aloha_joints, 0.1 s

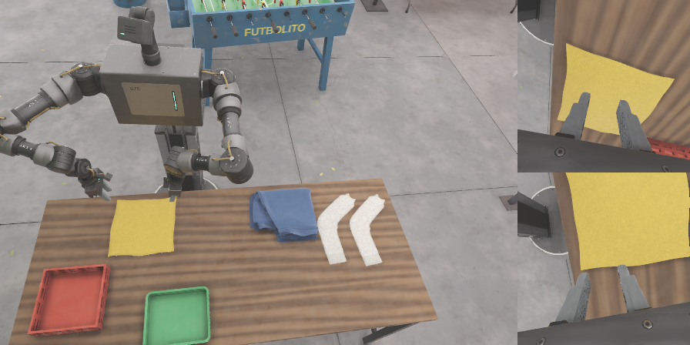R joints 87 46 -110 132 -60 -12 71, 364 -222 983, -4 24 -97, 99 16 0, 37. L joints 87 14 -109 126 -63 -21 116, 363 48 980, 4 -24 -97, 99 16 0, 36. Torso joints 865. Base. Camera 1107 312 2239, -57 8 -82, 2 100 8
[1.510, 0.244, -1.898, 2.203, -1.100, -0.369, 2.032, 0.32, 1.521, 0.810, -1.922, 2.296, -1.051, -0.208, 1.232, 0.33, 0.865, 0.000, 0.000, 0.000]

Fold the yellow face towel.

[1.499, 0.236, -1.903, 2.203, -1.101, -0.383, 2.038, 0.32, 1.508, 0.812, -1.926, 2.297, -1.046, -0.221, 1.227, 0.33, 0.865, 0.000, 0.000, 0.000]
